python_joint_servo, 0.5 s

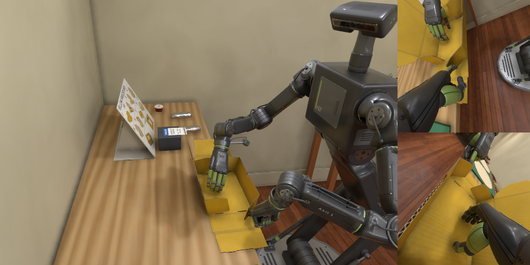R joints 32 22 -43 91 56 -66 -49, 479 -39 818, 22 -1 -98, 12 99 2, 58, tips 15 9 124, 21 83 125, 4 82 125, -12 84 121, -27 85 109. L joints 12 44 -18 115 57 -89 -27, 366 257 844, -15 26 -95, -48 82 30, 0, tips 32 -81 91, 27 -142 98, 5 -40 64, -10 -38 58, -21 -37 54. Torso joints 455. Base. Camera 714 904 1565, -14 -87 -47, -99 15 2
right.servo_j([0.561, 0.379, -0.746, 1.595, 0.969, -1.150, -0.848])
right.gripper.move(0.058)
right.move_thumb(0.015, 0.009, 0.124)
right.move_index(0.021, 0.083, 0.125)
right.move_middle(0.004, 0.082, 0.125)
right.move_ring(-0.012, 0.084, 0.121)
right.move_little(-0.027, 0.085, 0.109)
left.servo_j([0.213, 0.770, -0.320, 2.007, 0.997, -1.554, -0.470])
left.gripper.move(0.000)
left.move_thumb(0.032, -0.081, 0.091)
left.move_index(0.027, -0.142, 0.098)
left.move_middle(0.005, -0.040, 0.064)
left.move_ring(-0.010, -0.038, 0.058)
left.move_little(-0.021, -0.037, 0.054)
torso.move(0.455)
base.move(0.000, 0.000, 0.000)

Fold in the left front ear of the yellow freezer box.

right.servo_j([0.557, 0.373, -0.758, 1.577, 0.956, -1.148, -0.850])
right.gripper.move(0.057)
right.move_thumb(0.018, 0.013, 0.124)
right.move_index(0.022, 0.087, 0.126)
right.move_middle(0.004, 0.083, 0.125)
right.move_little(-0.028, 0.085, 0.109)
left.servo_j([0.577, 0.612, -0.625, 1.943, 0.980, -1.806, -0.361])
left.move_thumb(0.031, -0.081, 0.091)
left.move_index(0.027, -0.146, 0.093)
left.move_ring(-0.010, -0.037, 0.059)
torso.move(0.454)
